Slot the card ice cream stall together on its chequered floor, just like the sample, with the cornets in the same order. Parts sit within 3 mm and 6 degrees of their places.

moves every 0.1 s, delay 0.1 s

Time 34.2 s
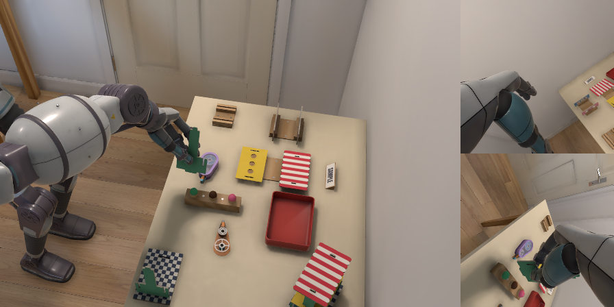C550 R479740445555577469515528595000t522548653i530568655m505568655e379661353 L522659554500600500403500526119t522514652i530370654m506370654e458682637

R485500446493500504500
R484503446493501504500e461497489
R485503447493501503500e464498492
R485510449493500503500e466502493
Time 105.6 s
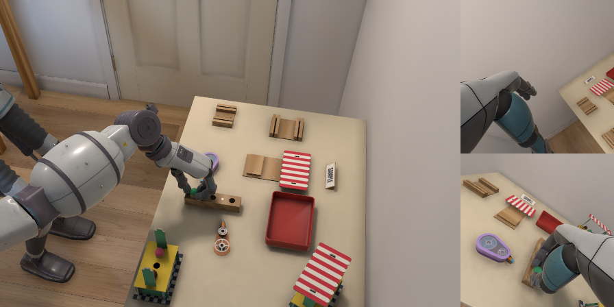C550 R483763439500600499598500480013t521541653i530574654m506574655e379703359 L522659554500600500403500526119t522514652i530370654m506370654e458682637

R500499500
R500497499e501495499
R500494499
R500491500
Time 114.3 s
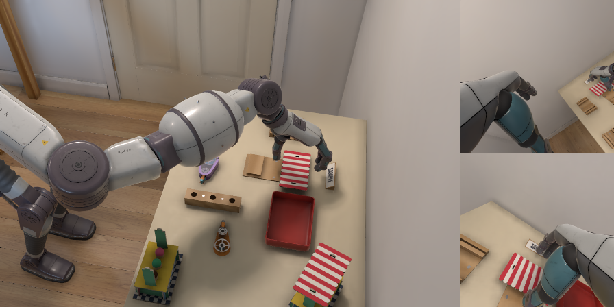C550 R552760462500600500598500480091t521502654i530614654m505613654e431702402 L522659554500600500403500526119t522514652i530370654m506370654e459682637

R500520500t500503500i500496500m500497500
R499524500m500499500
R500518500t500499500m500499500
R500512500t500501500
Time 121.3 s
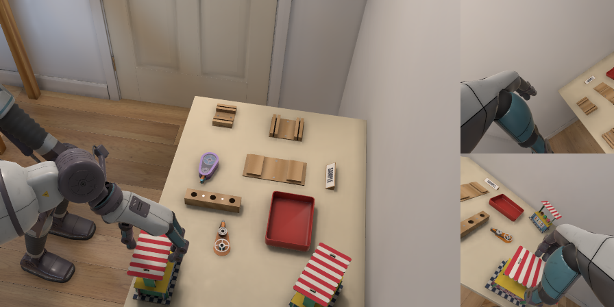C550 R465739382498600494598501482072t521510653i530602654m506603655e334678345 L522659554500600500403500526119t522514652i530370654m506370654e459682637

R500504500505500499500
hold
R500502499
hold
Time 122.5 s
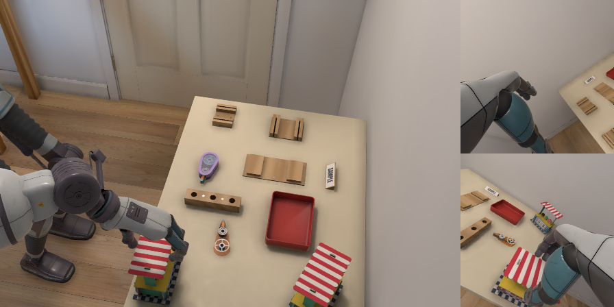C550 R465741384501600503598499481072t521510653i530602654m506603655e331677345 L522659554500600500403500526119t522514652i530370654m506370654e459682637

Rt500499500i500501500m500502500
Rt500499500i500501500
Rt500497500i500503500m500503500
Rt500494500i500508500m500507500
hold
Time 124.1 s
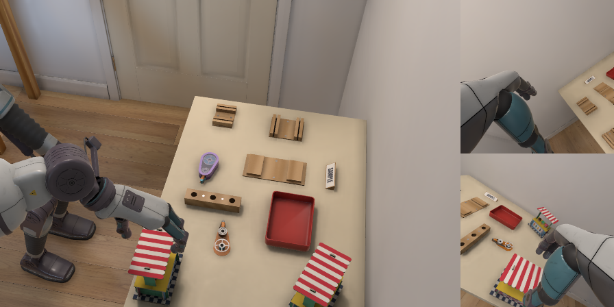C550 R464728384501600503598499481087t521504653i530611654m506612655e330675345 L522659554500600500403500526119t522514652i530370654m506370654e459682637

R490466501
R492479501
R496489500
hold
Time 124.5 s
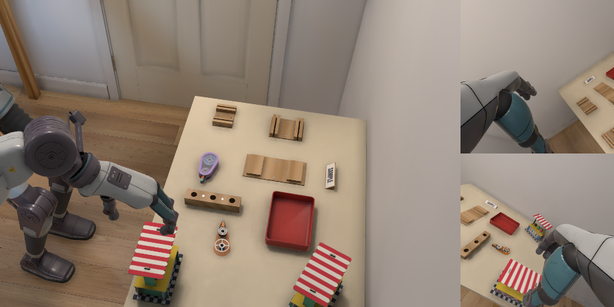C550 R460714384502600503598499481087t521504653i530611654m506612655e327671345 L522659554500600500403500526119t522514652i530370654m506370654e458682637

hold
R501500500
hold
hold
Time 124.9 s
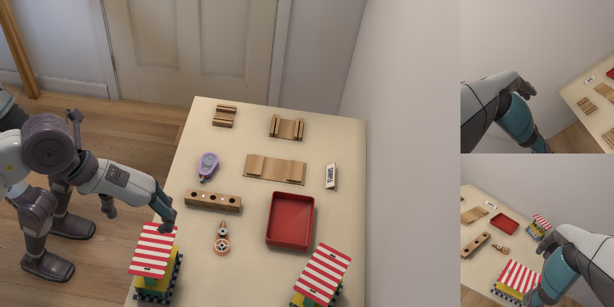C550 R460713384501600503598499481087t521504653i530611654m506612655e327671345 L522659554500600500403500526119t522514652i530370654m506370654e458681637

hold
hold
hold
hold
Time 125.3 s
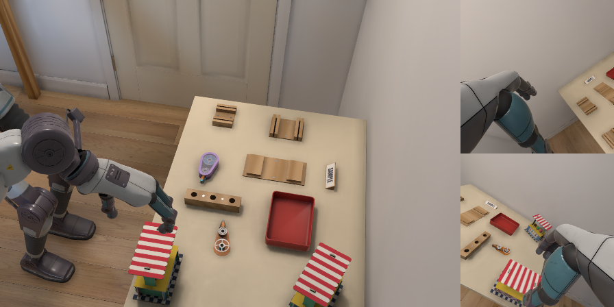C550 R460713384501600503598499481087t521504653i530611654m506612655e327671345 L522659554500600500403500526119t522514652i530370654m506370654e458681637

hold
hold
hold
hold
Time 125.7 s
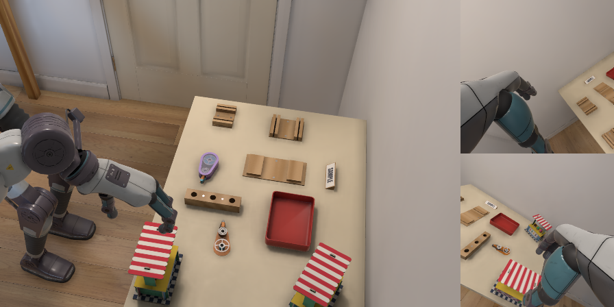C550 R460713384501600503598499481087t521504653i530611654m506612655e327671345 L522659554500600500403500526119t522514652i530370654m506370654e458681637

done
